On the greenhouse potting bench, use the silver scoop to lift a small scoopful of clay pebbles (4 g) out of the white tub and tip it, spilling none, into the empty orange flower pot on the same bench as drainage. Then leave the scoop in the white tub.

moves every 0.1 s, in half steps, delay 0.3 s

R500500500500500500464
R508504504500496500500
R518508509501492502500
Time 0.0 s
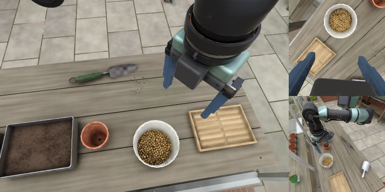C563 R525575285504600500428503569080e514531357

R537516517503484501500
R558526527503476503500
R570532533504468505500
R578536537503464503500
R580540543503464503500
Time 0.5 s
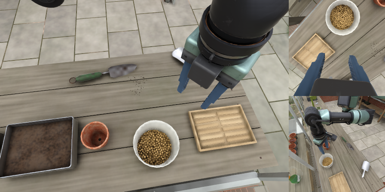C563 R531577287503600502422501562044e514532358

R576540548505466503500
R569544553505466503500
R562546559505466503500
R560546564507466502500
R556546565507466502500
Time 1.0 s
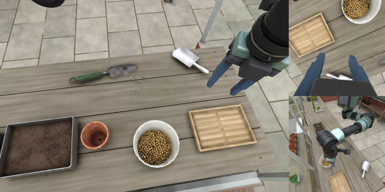C563 R552588299497600506406496533044e516537360

R552550565506466500500
R544552567506468500500
R535556571506468500500
R527558573506470500500
R523558575506470500500
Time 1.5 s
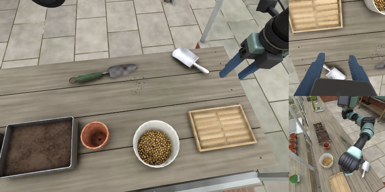C563 R567602317493599510400493500044e518544363

R521560575507470502500
R519560574506470500500
R512562574508470499500
R504564575508472499500
R499566572508472499500
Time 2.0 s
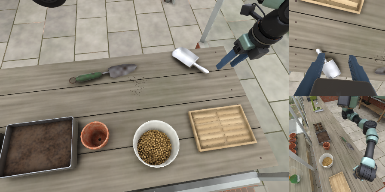C563 R574618338488598513405492470044e519552370

R495566573508472499500
R493566574508472499500
R492564570508472499500
R492560564508476499500
R495548553506480500500
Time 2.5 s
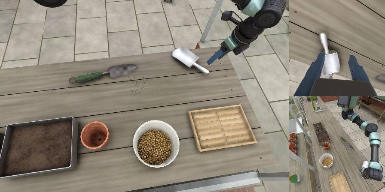C563 R575637359484597517417496445044e518561378

R497532535504486499500
R499516517
hold
R498500501
hold
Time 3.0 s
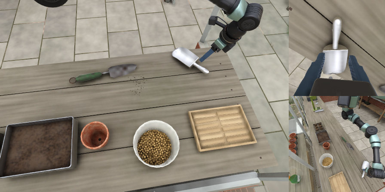C563 R573650373481596519429500430044e516568382

hold
R500506500
R499516503501498502500
R494532506
R492548509
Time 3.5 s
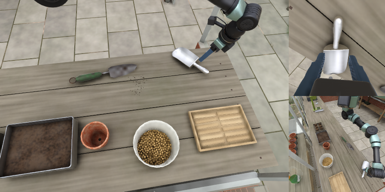C563 R573650373482596519429500430044e516569383

R491556511
R491556511502498499500
R493550511
R496540506
R497532503
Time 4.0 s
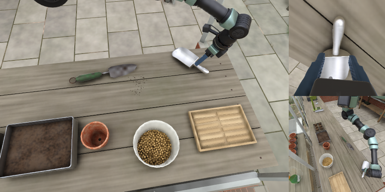C563 R571662375480596519430500429044e515574382

R497526503
R499520503
R499514503
R498508501
hold
